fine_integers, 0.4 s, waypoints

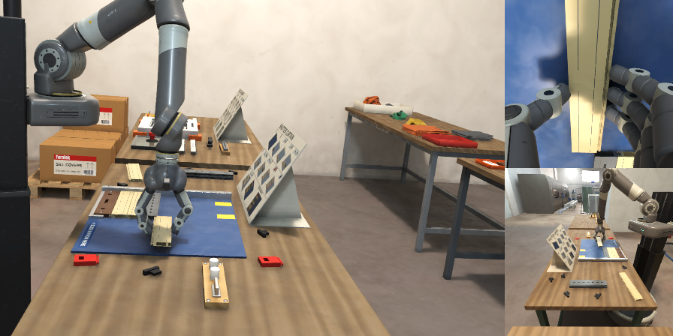R 267 -399 33, -4 -5 -100, -94 35 2, 46, tips 0 -36 176, 30 33 178, 0 34 178, -30 34 178. Base. Camera -182 -1709 541, 46 85 -23, 88 -46 9
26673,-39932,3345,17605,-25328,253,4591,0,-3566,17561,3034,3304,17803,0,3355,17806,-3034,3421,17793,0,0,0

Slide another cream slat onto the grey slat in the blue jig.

26860,-39163,2711,17640,-25315,260,3103,0,-2308,17261,3034,2599,17631,0,2650,17635,-3034,2759,17672,-2,0,0
